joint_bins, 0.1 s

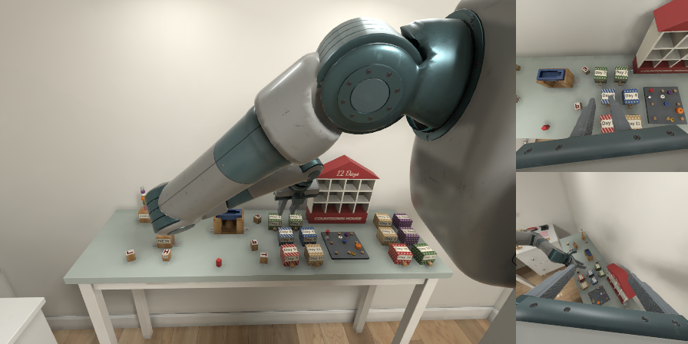R joints 68 32 -35 123 -92 87 19, 541 -33 598, 23 72 -65, 91 -40 -13, 128. L joints 15 48 -44 133 17 -94 -105, 479 304 169, 46 14 -87, 32 -95 2, 31. Torso joints 922. Base. Camera -265 318 662, 90 11 -43, 13 -99 4

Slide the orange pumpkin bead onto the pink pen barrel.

128 128 128 128 128 128 128 255 133 118 121 126 123 124 124 62 128 128 128 128
